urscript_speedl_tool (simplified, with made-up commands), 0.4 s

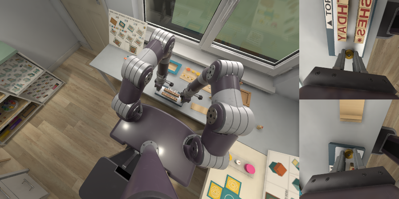R 279 787 299, 0 100 1, -17 1 -99, 26. L 84 786 409, -1 100 0, -58 -1 -82, 26. Base. Camera 818, 0 93 36, 100 0 0

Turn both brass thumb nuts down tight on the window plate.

right: speedl(in_tool([0.000, -0.001, -0.001, 0.00, 0.01, 2.24]), a=5)
right: rq_move(197)
left: speedl(in_tool([0.000, 0.000, 0.000, 0.00, 0.00, 2.24]), a=5)
left: rq_move(197)
set_base([0.000, 0.000, 0.000])
